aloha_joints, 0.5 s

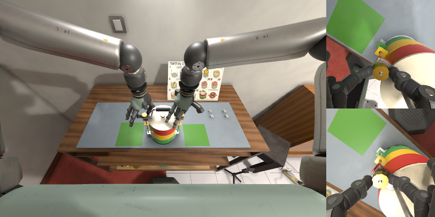R joints 114 26 -111 115 -71 16 45, 459 -95 230, -1 1 -100, -68 73 1, 20, tips 0 -20 145, 23 78 145, 0 17 147, -23 84 143. L joints 123 22 -122 117 -61 19 -58, 457 97 230, 0 1 -100, 51 -86 0, 21, tips 0 21 144, 23 -83 143, 0 -18 146, -23 -81 144. Torso joints 798. Base. Head 0 52. Camera 131 0 697, 61 0 -79, 0 -100 0
[2.146, 0.385, -2.125, 2.045, -1.058, 0.328, -1.007, 0.17, 0.000, 0.021, 0.144, 0.023, -0.083, 0.143, 0.000, -0.018, 0.146, -0.023, -0.081, 0.144, 1.996, 0.452, -1.940, 2.015, -1.242, 0.273, 0.787, 0.16, 0.000, -0.020, 0.145, 0.023, 0.078, 0.145, 0.000, 0.017, 0.147, -0.023, 0.084, 0.143, 0.798, 0.000, 0.000, 0.000, -0.001, 0.907]

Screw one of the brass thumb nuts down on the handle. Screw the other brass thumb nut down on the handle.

[2.146, 0.385, -2.125, 2.043, -1.058, 0.330, -1.008, 0.25, 0.000, 0.027, 0.145, 0.023, -0.086, 0.142, 0.000, -0.023, 0.146, -0.023, -0.082, 0.144, 1.997, 0.452, -1.940, 2.015, -1.242, 0.273, 0.789, 0.28, 0.000, -0.030, 0.145, 0.023, 0.086, 0.141, 0.000, 0.027, 0.147, -0.023, 0.092, 0.138, 0.798, 0.000, 0.000, 0.000, 0.001, 0.907]
